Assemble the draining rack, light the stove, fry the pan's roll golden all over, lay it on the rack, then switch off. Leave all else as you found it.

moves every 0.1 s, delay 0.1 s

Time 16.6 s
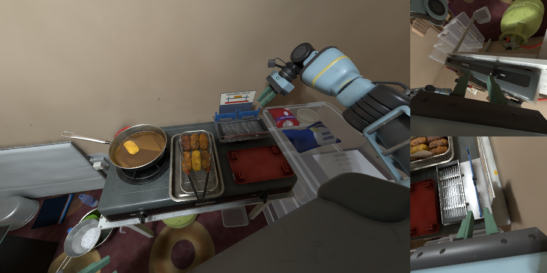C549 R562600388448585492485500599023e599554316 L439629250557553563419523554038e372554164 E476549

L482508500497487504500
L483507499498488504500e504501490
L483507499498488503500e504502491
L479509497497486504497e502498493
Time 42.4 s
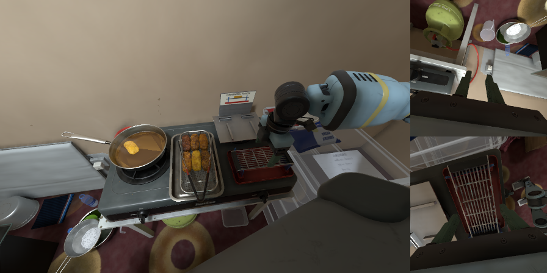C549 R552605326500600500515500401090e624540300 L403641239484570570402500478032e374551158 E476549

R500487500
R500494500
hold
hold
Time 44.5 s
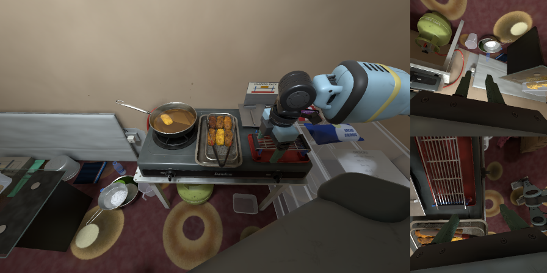C549 R552602326500600500515500401090e624539301 L403641240484570570402500478032e374552158 E476549

R487498506509487497500 L517498517504502500500
R482497508512482496500 L525497524506503501500
R476496512515477494500 L532497530508503501500
R474496513516474492500 L536497534509503500500
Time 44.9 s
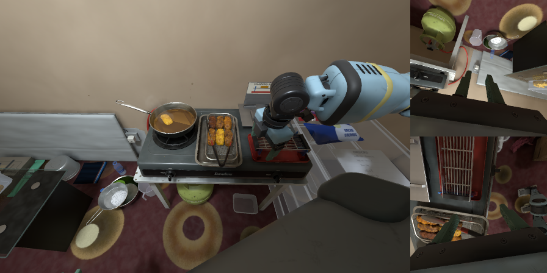C549 R546600329503599516537513408090e617538306 L412640248487564575402501482032e376564162 E476549

R473497513517474489500e471495521 L538497536509504500500
R473499513517475488497e467494521 L538496536509504501500
R473501514517475486500 L539496535509504501500
R473503513517476484500 L539496535509504501500
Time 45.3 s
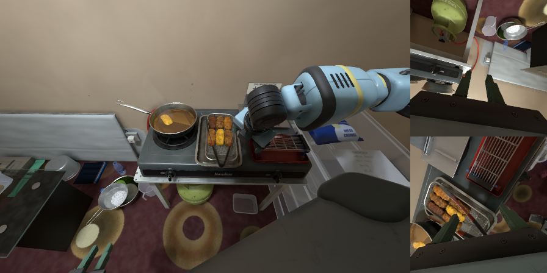C549 R534600335508590542572524435087e603536315 L429639264491553584401502488032e382585170 E476549

R473504512517477482500 L538496536509503501500e522537528
R474506512516478481500 L537497537509503500500e523533530
R477506511514481483500 L535497538509504501500e524530529
R481505509511485485500 L534498538509504501500e526528529
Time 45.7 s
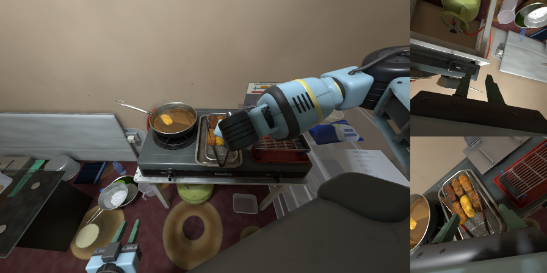C549 R522602340512574567594512470087e584537322 L445637281494541591400502493032e393600183 E476549

R486503506508490489500 L533498539509504501500e527525530
R491502504506494493500 L532498539509503501500e528521530
R496501502503497496500 L529498535508503501500e526516528
L525499529507503500500e522512523
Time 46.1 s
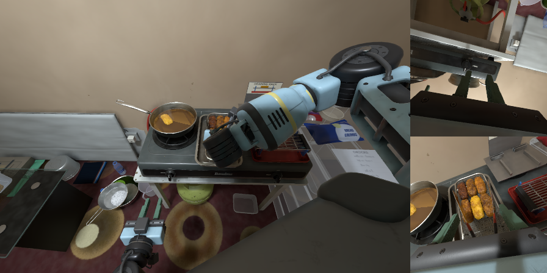C549 R517603343512564576599500484087e576537323 L459636298499528596400500498032e405610196 E476549

L517499521505502500500
L511499513503501500500
L505500506
L501500502
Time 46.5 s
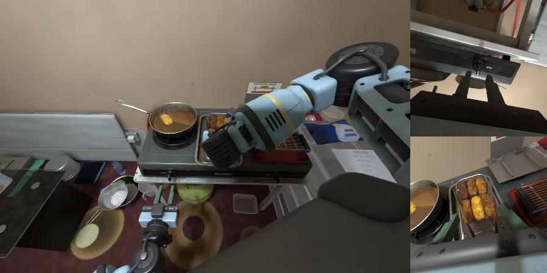C549 R517603343513563576599500484087e576537323 L466636306501521598400500501032e410612201 E476549

hold
hold
L500501502
L499503505
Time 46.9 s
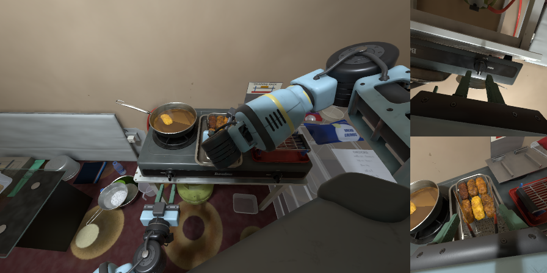C549 R517603343513564576599500484087e576537323 L466636307501521598400500501032e410612202 E476549

L499504510
L499505514501501500497
L499506516501501500497
L499506516500500500497
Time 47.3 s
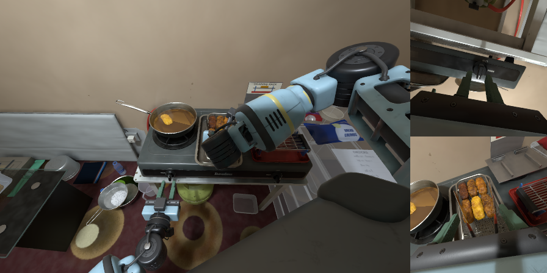C549 R517603343513564576599500484087e576537323 L466638312502520598400500502029e412612205 E476549

L500504515
L500503512
L500502508
L500501505500500500481
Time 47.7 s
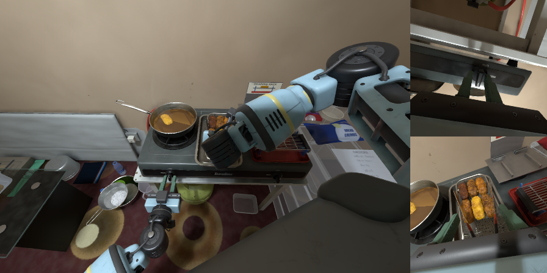C549 R517603343513564576599500484087e576537323 L466640318502520598400500502026e414612209 E476549

hold
L501500501
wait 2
L502500501500499496500
L502500501500498491500
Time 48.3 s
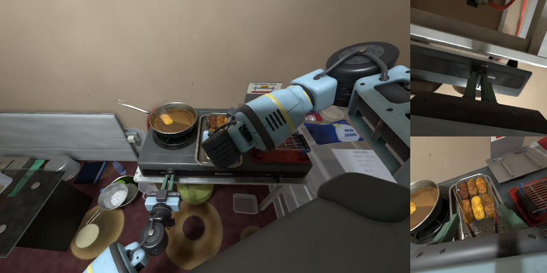C549 R517603343513564576599500484087e576537323 L465640318501520598400501501011e414612209 E476549

L501500501499497484500
L501500501499495477500
L501500501499494471500
L501501501499493467500e512508490
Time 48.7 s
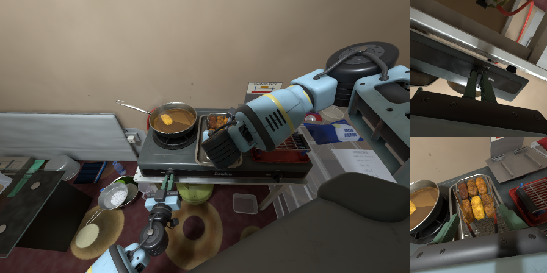C549 R517603343513564576599500484087e576537323 L465640319502520598404528496011e417615206 E476549

L500501501499493466500
L500501500499492465500
L500501500499492465500
L499502500499492465500
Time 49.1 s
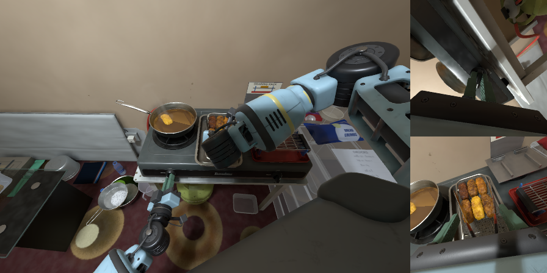C549 R517603343513564576599500484087e576537323 L466639319502520598430571486011e424618201 E476549

L499502500499492465500
L499503500499492466500
R500501500 L498503500499493469500
L498503500500494474500e515504492
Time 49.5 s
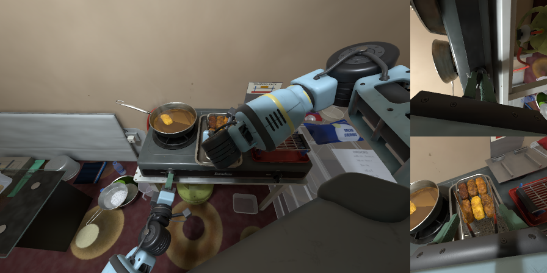C549 R517603343513563576599500484087e576537324 L466639319502520598475595481011e432621196 E476549

L498504500500495481500
L498504500500497488500
L498504500500498493500
hold
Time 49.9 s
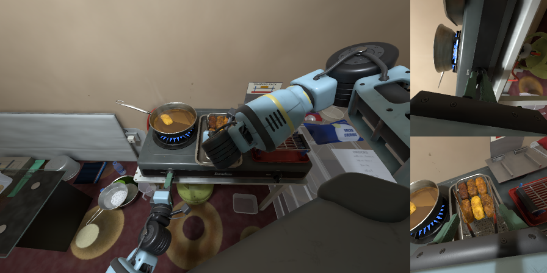C549 R517603343513563576599500484087e576537324 L466639319502520598500598480011e434622195 E476549

hold
R499502499
R499506498 L498504499500499500510
R499510497 L498504499500499500504
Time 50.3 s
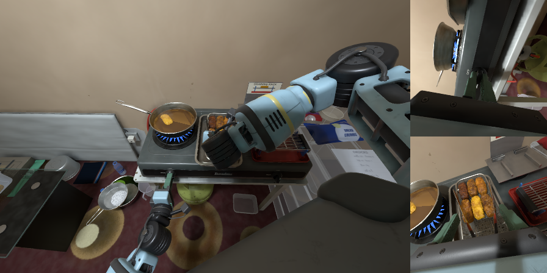C549 R516604343513563576599500484087e575538324 L466639319502520598501598480011e435622194 E476549

R500513496 L499501500500500500508
R500516496 L500501498
R499518498 L500500494500500500512
R499516499 L501496489
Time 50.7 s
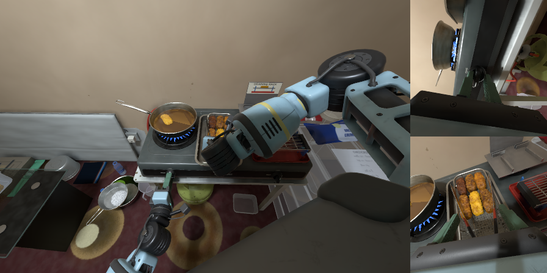C549 R516610341513564576599500484087e574542324 L466640318501521598501598479028e435622193 E476549

R500513500 L500494485
R500509501 L501494482
R500505501500500500469 L500494483
R500503500 L501496486
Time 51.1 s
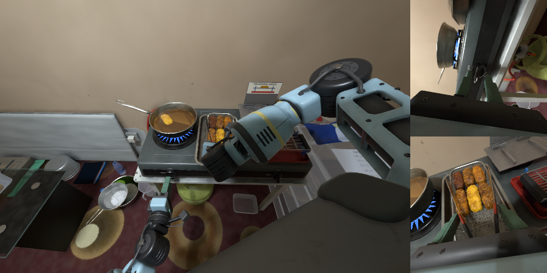C549 R516615341513563576599500484087e573545324 L466637311501521598501598479028e433622187 E476549

L500497491
hold
R500501500499500500497 L500500499
hold
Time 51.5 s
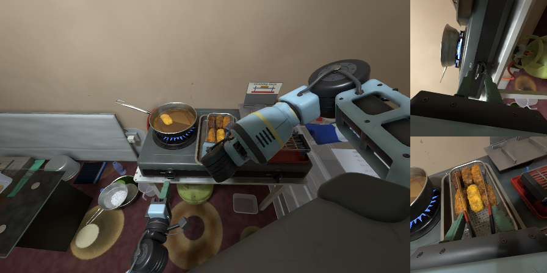C549 R516616341513563576599500484055e573545324 L466636308501521598501598479028e432622184 E476549

hold
hold
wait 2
L500500501
hold
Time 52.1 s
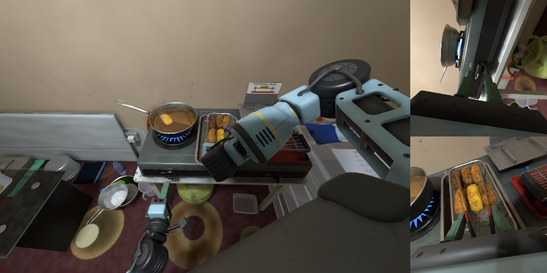C549 R516616341513564576599500483055e573545324 L466636308501520598501598480028e432622185 E476549

hold
hold
R500497501
R499492501
R498484501e500489500
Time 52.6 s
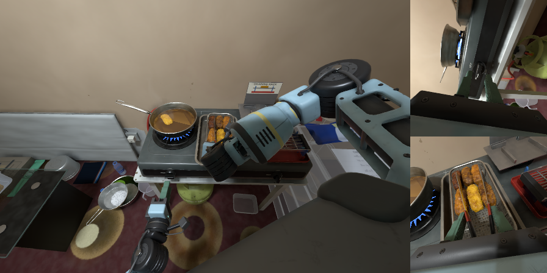C549 R516615341513564576599500483055e573544324 L466636308501520598501598479028e432622185 E476549

R495476501e499484500
R489469502500498500500e498480500
R482464504498495500500e497477499
R474463506496492499500e497475499
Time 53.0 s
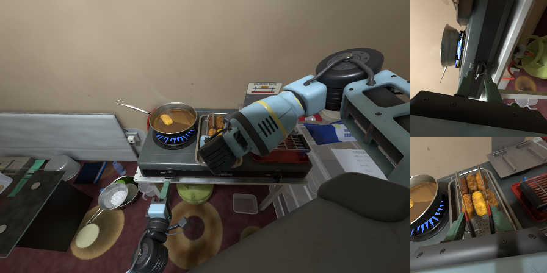C549 R513604342511564576599500486055e573535324 L466636308501521598501598479028e433622185 E476549

R468464508495489499500e494476498
R463471508494485498500
R460478508493482498500
R460488508492480498500
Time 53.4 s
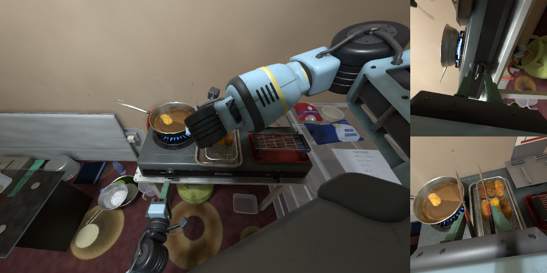C549 R498589345498571571600497505055e570526323 L466636308501520598501598479028e432622185 E476549

R461497507491479498500
R466503506491481498500
R472505504493483498500
R480506503495487499500
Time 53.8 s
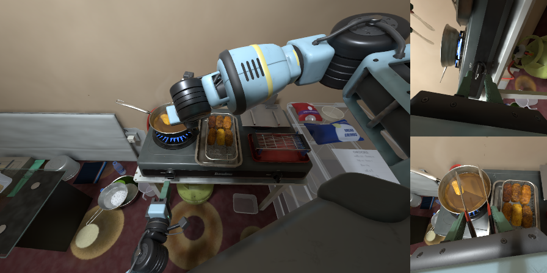C549 R482588348482580558594496535055e566526323 L466636308501521598501598479028e432622185 E476549

R487504502496492499500
R494502500498496500500
R498500500
hold
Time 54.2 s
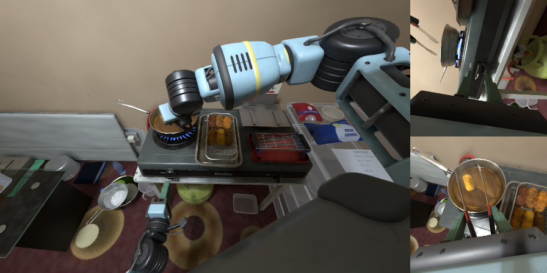C549 R477589349476582552589497545055e565527323 L466636308501520598501598479028e432622185 E476549

hold
hold
hold
hold
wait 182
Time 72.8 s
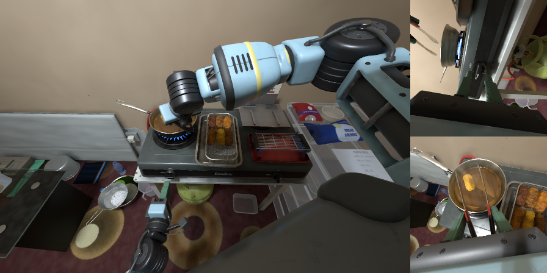C549 R477589349476582552589498545055e565527323 L466636308501520598501598479028e432622185 E476549

hold
hold
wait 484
L500501504
L500502508
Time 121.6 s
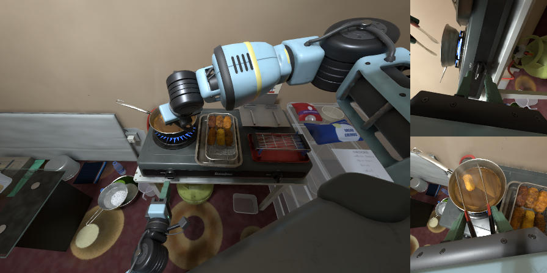C549 R477589349476582552589498545055e565527323 L466636309501520598501598480028e433622185 E476549

L500503513
L501503516
L501503517499500500500
L501504516
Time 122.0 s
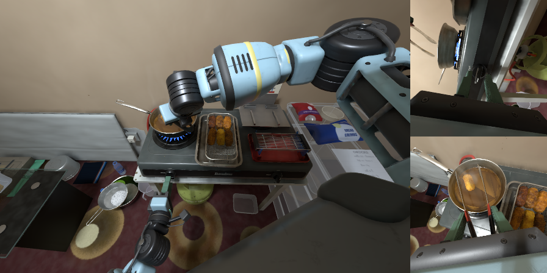C549 R477589349476582552589498545055e565527323 L466637315501521598501598479028e434622191 E476549

L500503512
L500502507500500500479
L500500503
hold
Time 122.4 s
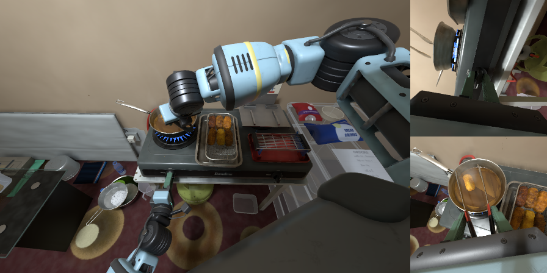C549 R477589349476582552589498545055e565527323 L466638319501521598501598479011e435622195 E476549

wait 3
L500499500500500499500
L500499500500499495500
L500499500500498490500
L500500500500496483500
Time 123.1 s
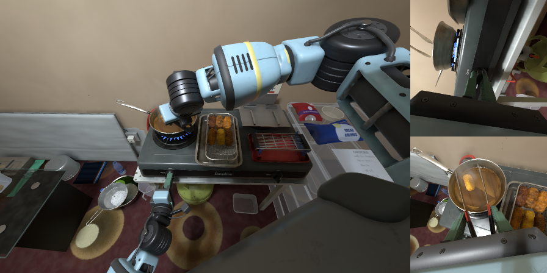C549 R477589349476582552589498545055e565527323 L466638319501521598506598479011e436622194 E476549

L500500500500495476500
L500500500499493469500
L500501500499492464500
L500501499499492463500
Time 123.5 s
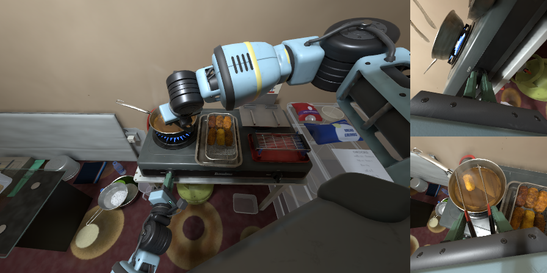C549 R477589349476582552589498545055e565527323 L466638319502521598545587481011e444624191 E476549

L500502499499492464500
L500502499499492467500
L501503499499493472500
L501503499499495480500
